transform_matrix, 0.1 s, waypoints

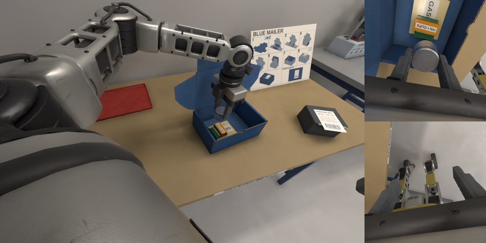R 321 -139 312, -1 0 -100, -1 -100 0, 91. L 469 205 150, -1 0 -100, -39 -92 0, 42. Base. Head 43 49. Camera 98 53 522, 48 45 -75, 68 -73 0
right matrix: 1.000 -0.008 -0.006 0.321 -0.008 -1.000 -0.002 -0.139 -0.006 0.002 -1.000 0.312; gripper: 0.091
left matrix: 0.921 -0.389 -0.006 0.469 -0.389 -0.921 0.000 0.205 -0.005 0.002 -1.000 0.150; gripper: 0.042
base: 0.000 0.000 0.000
head: 0.746 0.851

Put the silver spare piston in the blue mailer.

right matrix: 1.000 -0.013 -0.001 0.321 -0.013 -1.000 0.001 -0.139 -0.001 -0.001 -1.000 0.312
left matrix: 0.920 -0.392 0.002 0.531 -0.392 -0.920 0.000 0.182 0.002 -0.001 -1.000 0.130; gripper: 0.038
head: 0.745 0.851
